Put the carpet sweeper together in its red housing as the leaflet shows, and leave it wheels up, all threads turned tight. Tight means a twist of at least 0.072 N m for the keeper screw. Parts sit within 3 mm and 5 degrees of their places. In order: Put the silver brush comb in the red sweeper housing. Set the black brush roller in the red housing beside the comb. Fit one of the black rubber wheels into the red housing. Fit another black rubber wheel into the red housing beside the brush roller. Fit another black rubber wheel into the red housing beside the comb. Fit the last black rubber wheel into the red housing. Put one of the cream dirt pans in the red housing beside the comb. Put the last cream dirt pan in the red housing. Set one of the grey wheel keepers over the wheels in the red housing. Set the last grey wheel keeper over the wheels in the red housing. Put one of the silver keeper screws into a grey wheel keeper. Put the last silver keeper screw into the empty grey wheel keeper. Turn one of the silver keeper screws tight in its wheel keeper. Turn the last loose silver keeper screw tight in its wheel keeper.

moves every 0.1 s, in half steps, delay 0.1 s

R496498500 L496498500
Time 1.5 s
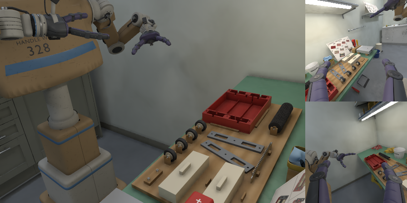C525 R453525454576517562554535423126t500426646i500574647e371538370 L493562515505518402401515497126t500575646i500426647e441571598

B502503503
B507509512
B513519525
B519529538
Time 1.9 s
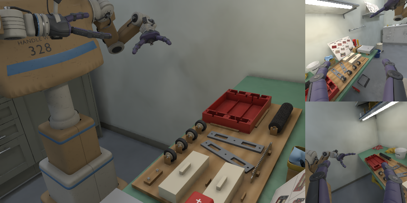C525 R459525458573517566558535426126t500426646i500574647e380538371 L497561521510518402401515493126t500575646i500426647e442571600

L508500506 B524538548
B529546558
B533552566
B535557571
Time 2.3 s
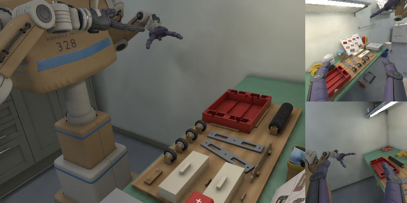C525 R483525475563517576568535435126t500426646i500574647e420538377 L511561543524518405404515478126t500575646i500426647e445571614

B536559573
B536559575
B536558574
B535556571
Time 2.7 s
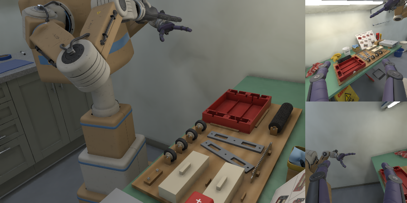C525 R512525505546517587580535451126t500426646i500574647e470537396 L525561577544518412410515459126t500575646i500426647e445571633

B531550563
B528543555
B522534543
B517526532
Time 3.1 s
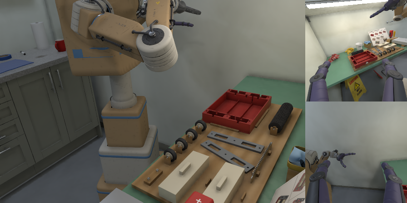C525 R529526531531518593587535464126t500426646i500574647e505537416 L531562604557518420418515445126t500575646i500426647e442571646

B510515519
hold
hold
hold
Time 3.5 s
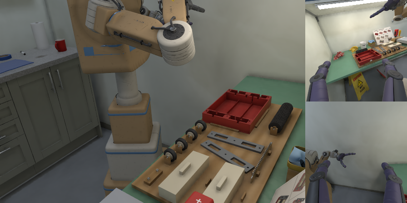C525 R532525536528517594588535467126t500426646i500574647e511538421 L531561609560518422420515442126t500575646i500426647e441571649

hold
hold
hold
hold
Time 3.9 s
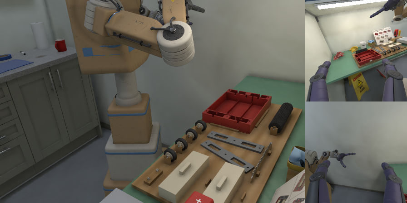C525 R532526537528518594588535467126t500426646i500574647e512538422 L531562610560518422420515442126t500575646i500426647e442571649

hold
R496500498 L498500498
R498512498e502524506 L498512498e496506506
R498528498e504546510 L498528498e490518508
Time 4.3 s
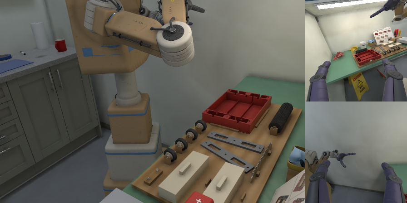C525 R532528537528518594588535467126t500426646i500574647e512539422 L531564610560518422420515442126t500575646i500426647e441572649

R498544498e504562510 L496542498e488528508
R498552498e500566510 L498550498e490534504
R496550498e500564508 L498550498e492534504
R496544498e502556508 L498544498e494534504
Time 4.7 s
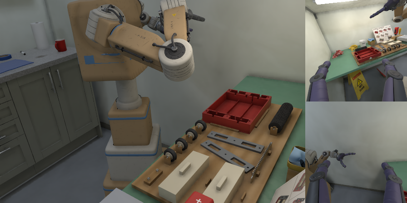C525 R532537537528518594588535467126t500426646i500574647e512552424 L531573610559518422420515442126t500575646i500426647e439578651

R496540498e504550508 L496540498e494534506
R498528498e510538508 L496528498e496532508
Re508520506 Le498516508
hold
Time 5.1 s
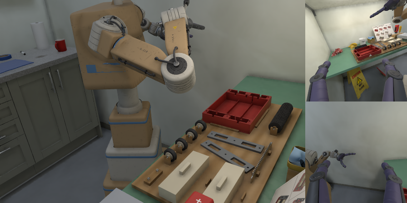C525 R532543537528518594588535467126t500426646i500574647e513560425 L531579610559518422420515442126t500575646i500426647e438584652

hold
R496500498
hold
hold
R498500498500500502500
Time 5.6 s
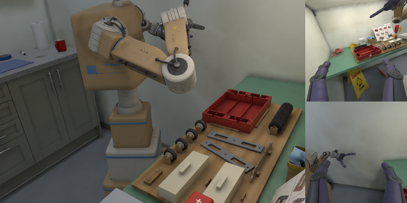C525 R532543537528517594588535467126t500426646i500574647e513560425 L531579610560518422420515442126t500575646i500426647e438583652

R502504498500502508500
R504508498500502516500
R508512498502504524500
R512518496502506532500e498492494
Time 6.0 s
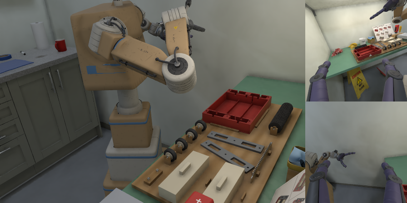C525 R533545537528520594583544466126t500426646i500574647e514560425 L531579610560518422420515442126t500575646i500426647e438584652

R514524494502508540500e498486492
R518528492502510548500e498484490
R522532490502514556500e500486492
R526538486502518564500e500484494
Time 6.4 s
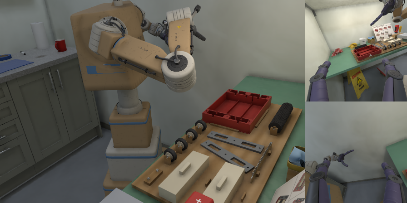C525 R538552535526529592557572461126t500426646i500574647e513557424 L531579610560518422420515442126t500575646i500426647e438583652

R528542484502522570500e502482496
R530546480502526576500e500480492
R534550474502530582500e500478492
R536550468502536584500e498474488
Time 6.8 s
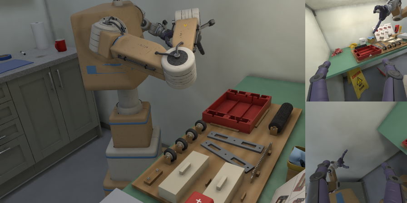C525 R545563531523542587502590456126t500426646i500574647e513554422 L531579610560518422420515442126t500575646i500426647e438583652

R538552462504544588500e498474490
R538554456504550592500e496476488
R540556448504554594500e496478490
R542558440506562598500e494476488
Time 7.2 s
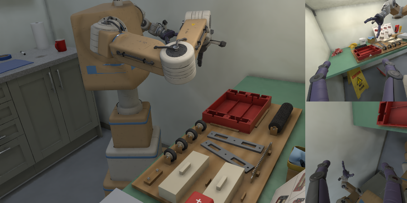C525 R553574523522554581440573467126t500426646i500574647e512549420 L531579610560518422420515442126t500575646i500426647e438584652

R540554434506568596500e494474488
R542554424506574598500e494472488
R540550420508578596500e494470488
R538546414508582594500e488476488
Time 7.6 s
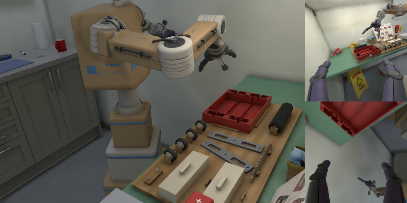C525 R562585508519565574402516512126t500426646i500574647e511544417 L531579610560518422420515442126t500575646i500426647e438583652

R536542406508588592500e488474488 L498498500
R533538400510592590500e490476486
R531534396512596588500e490476486
R527528394512596582500e488476488
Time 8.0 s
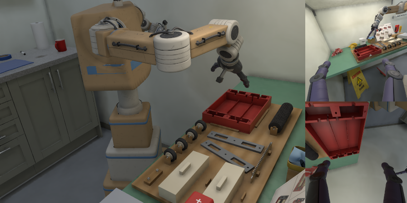C525 R570594488519573566439456566126t500426646i500574647e508539414 L531579610560518422420515442126t500575646i500426647e438584652

R523524392514596578500e488480486
R519520390514598574500e486478486
R517516388516598572500e488478490
R511510392516594566500e490482488
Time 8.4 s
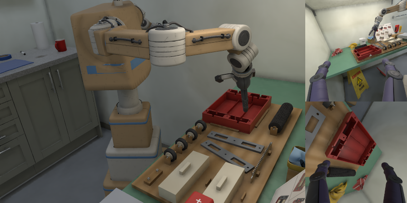C525 R574599465522578559522437575126t500426646i500574647e505535411 L531579610560518422420515442126t500575646i500426647e438584652

R507504394518592560500e486486488
R503502398518592558500e488486490
R499500400518588552500e486486492
R496496406518584548500e488488490
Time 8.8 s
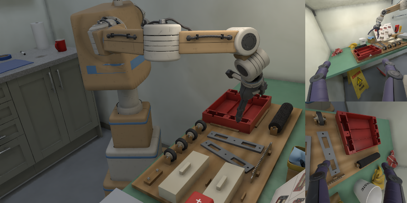C525 R576600442526580553586455525126t500426646i500574647e502532409 L531579609560518422420515442126t500575646i500426647e438583652

R494494414518578542500e488490494
R492492422518572538500e488486494
R490490428516564532500e488486494
R488490434514558528500e490494494
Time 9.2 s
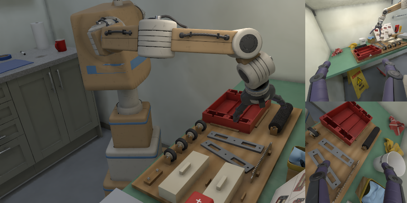C525 R574599425531581550595480475126t500426646i500574647e499529407 L531579609560518422420515442126t500575646i500426647e438584652

R490490444514552524500e492494496
R490492452512546520500
R490492460510538516500
R490492468508528514500
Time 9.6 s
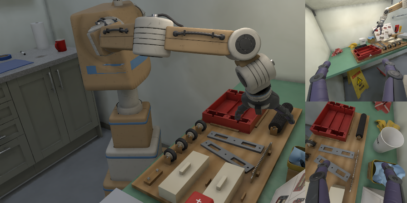C525 R573598416534582547584496446126t500426646i500574647e497529405 L531579609560518422420515442126t500575646i500426647e438584652

R494494478506520510500
R496494488504512506500e500492500
R496496496502506502500e496494498
hold
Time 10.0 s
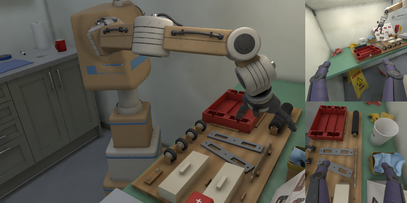C525 R572597413534582546580500440126t500426646i500574647e496528405 L531579609560518422420515442126t500575646i500426647e438584652

hold
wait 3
R496496502
R496494502
hold
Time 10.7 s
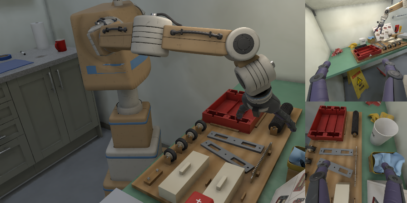C525 R572597413535582546580500440126t500426646i500574647e496528405 L531579609560518422420515442126t500575646i500426647e438583652

R498496502
hold
Rt500502500i500498500
R498508502t500512500i500488500 L502510502504500504500
R498522502 L506526504512498508500
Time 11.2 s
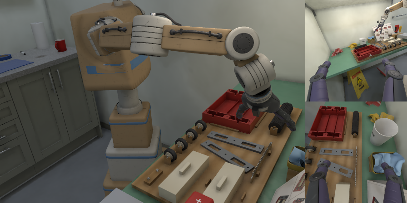C525 R572598413535582546580500440124t500429646i500570647e496528405 L531580609559519422420515442126t500575646i500426647e438583652

R498542500t500510500i500489500 L514550504520498516500
R498556500t500507499i500490499 L520570504528498522500
R498564500t500506500i500489500 L528590506536496526500
R498560502t500506500i500489500 L530604506542494530500
